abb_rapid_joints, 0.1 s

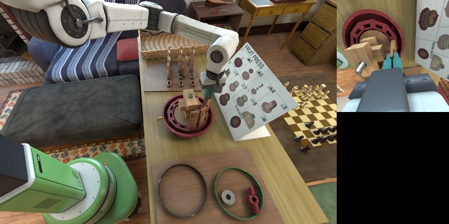R joints -31 70 95 100 -69 -89 -134, 734 -170 178, 0 0 -100, 90 -43 0, 8. Torso joints 551. Base. Camera 330 -452 705, 32 48 -82, 82 -57 -1
MoveAbsJ [-31.1,70.2,95.0,99.8,-69.5,-88.7,-134.2], vmax, fine, tool0;
g_MoveTo 7.7;
Set_torso [550.8];
Set_base [0.0,0.0,0.0];

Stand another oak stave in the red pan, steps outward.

MoveAbsJ [-31.1,69.6,96.0,98.9,-68.9,-87.7,-133.7], vmax, fine, tool0;
g_MoveTo 0.0;
Set_base [-0.1,0.2,0.0];
